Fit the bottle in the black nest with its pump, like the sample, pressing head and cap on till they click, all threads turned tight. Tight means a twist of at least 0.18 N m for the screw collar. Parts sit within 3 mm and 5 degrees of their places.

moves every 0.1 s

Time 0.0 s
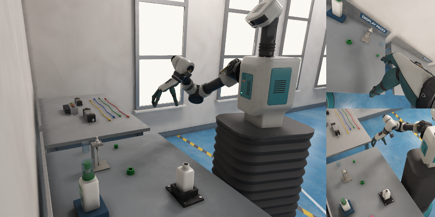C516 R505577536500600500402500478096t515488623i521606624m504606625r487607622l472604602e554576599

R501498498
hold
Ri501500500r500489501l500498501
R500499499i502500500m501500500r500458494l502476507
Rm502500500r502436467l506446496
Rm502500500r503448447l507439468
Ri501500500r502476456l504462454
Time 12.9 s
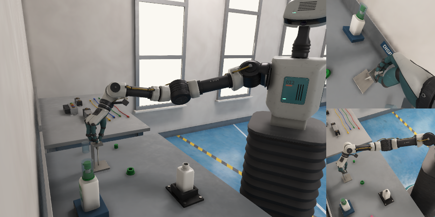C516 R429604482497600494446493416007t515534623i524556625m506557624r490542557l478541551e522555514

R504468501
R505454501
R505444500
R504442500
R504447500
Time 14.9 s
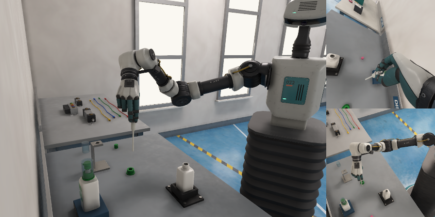C516 R474565441500600493509493401006t516534624i524556626m506555625r490543556l478542551e522557513

R556502485500482500500t502511496i498493497
R558502491500482500500t502513496i498492497m500496498
R559503495500481499500m500495498
R559505498500482499500
R557507498500482499500
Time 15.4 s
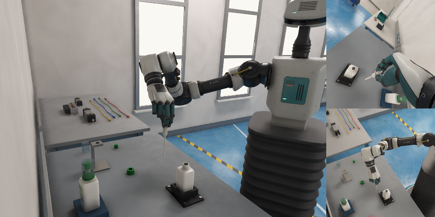C516 R506567436502600494543494410006t516535624i524556626m506555625r490543556l478542551e523558522

R552508498500484499500i498491497
R538508497499488499500
R525507496500492499500
R512504497500496500500t502508497i498494497m500497498
R505501498500498500500
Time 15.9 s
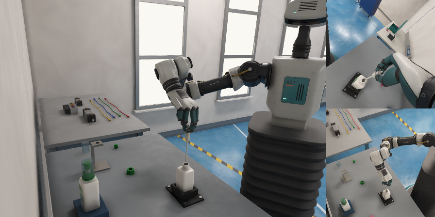C516 R523571436504600495559493420006t516534624i525556626m506555625r490543556l478542551e524560524

Rm500498499
Ri498494498
hold
hold
R501498499
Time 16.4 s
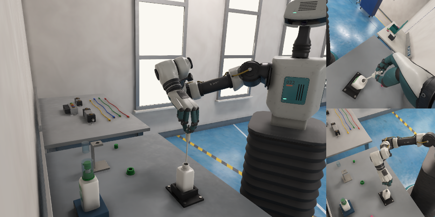C516 R523572435504600494560493420007t516534624i524556625m506556625r490543556l478542551e524560524

R502497499
hold
R502497500
hold
hold
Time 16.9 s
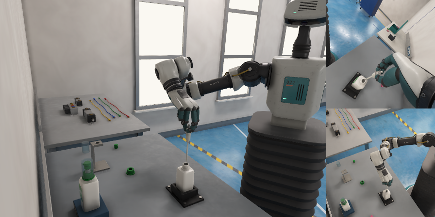C516 R523571435504600494560493420007t516534624i524556625m506556625r490543556l478542551e524560523

hold
R500503501
R500510502499500500500
R500524502
R501535501
R501542500
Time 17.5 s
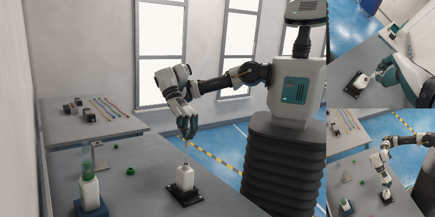C516 R523580436504600494560492420007t516534624i524556625m506556625r490543556l478542551e526560528

R502542499
R501535500
R501527500
R501520500
R502517499
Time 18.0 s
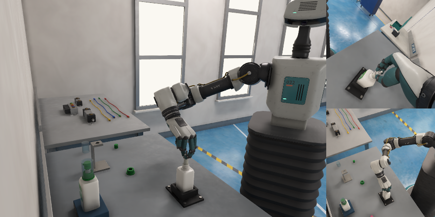C516 R523598436505600494560492420007t516534624i524556625m506556625r490543556l478542551e530568530

R501513499t500508498
R501511500
R501506500
hold
hold
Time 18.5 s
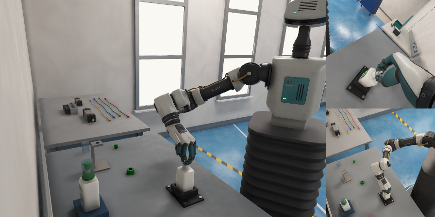C516 R523603436504600494560492420007t515534624i524556625m506556625r490543556l478542551e531571530

Rt501507498i499495498
Rt500502500i500498500m500499500
Rt500499500i500501500m500501500
Rt500497500i500503500m500503500
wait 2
Rt500495500i500508500m500507500r500499501l500499501
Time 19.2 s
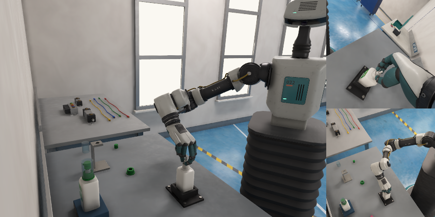C516 R523603436504600494560492420013t515531624i524559625m506559625r490543556l478542551e531572530

R501493500t500496500i500508500m500508500r500499502l501497503
R501485500r500498506l501497504
R500474499500501500500t500489501i500513500m500514501r500499504l501499505
R497469499501502500500r501497504l501500504
R484473501501503501500t500491500m500509500r500498503
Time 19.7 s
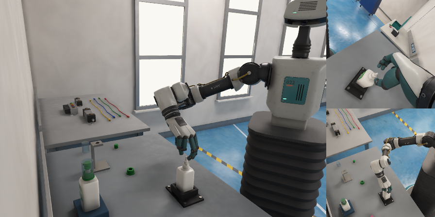C516 R523596436504600494559492420034t515523625i524572626m506572625r490541561l478539556e529567530

R470483506501503501500r500499503l500500502
R461499513501503501500r500500502l500500502
R458511520501503500500
R460520525501503500500r500501502
R462523528502503501500l501500501
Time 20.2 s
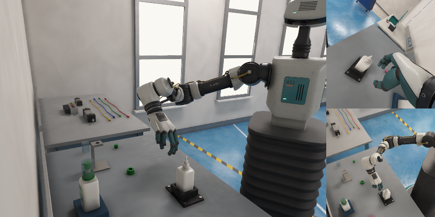C516 R505594441503600495555494417045t515517624i524577625m506577625r490539564l478539559e526561530

R465525529502503502500
R466526530502503502500
R467528531501503501500
R469528531501503501500
R469529530502503501500
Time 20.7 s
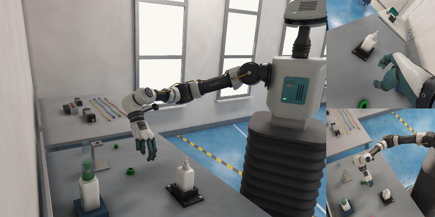C516 R484610457502600497550497414045t515517624i524577625m506577625r490540566l479539560e527561532

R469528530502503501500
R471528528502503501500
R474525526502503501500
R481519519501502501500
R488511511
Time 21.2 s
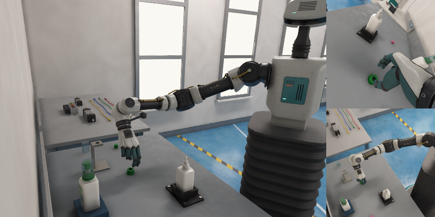C516 R469624470501600499546499411045t515517624i524577625m506577625r490540566l479539560e527567522

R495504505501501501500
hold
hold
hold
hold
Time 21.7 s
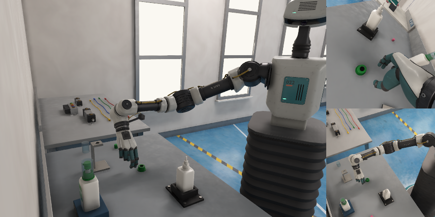C516 R467625471500600500545500411045t515517624i524577625m506577625r490540566l479539560e527567519

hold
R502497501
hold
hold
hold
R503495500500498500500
